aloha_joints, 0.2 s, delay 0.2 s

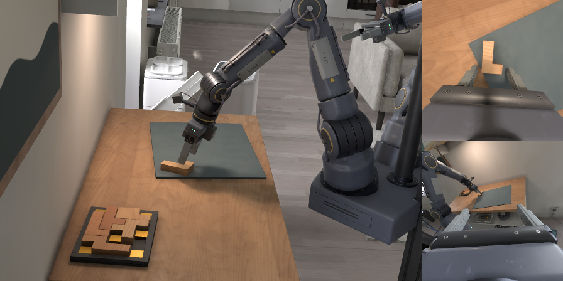R joints 44 -1 3 101 53 98 80, 366 -289 1132, 35 90 -27, 86 -42 -28, 110. L joints -29 35 -79 111 45 35 131, 418 432 872, 28 12 -95, 38 -92 0, 69. Torso joints 447. Base. Camera -722 1600 1597, 62 -69 -38, -72 -69 7
[-0.510, 0.610, -1.371, 1.941, 0.778, 0.615, 2.284, 0.62, 0.774, -0.010, 0.045, 1.760, 0.925, 1.702, 1.394, 1.00, 0.447, 0.000, 0.000, 0.000]

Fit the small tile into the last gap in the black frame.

[-0.424, 0.618, -1.279, 1.957, 0.831, 0.553, 2.226, 0.62, 0.774, -0.010, 0.045, 1.760, 0.925, 1.702, 1.394, 1.00, 0.447, 0.000, 0.000, 0.000]
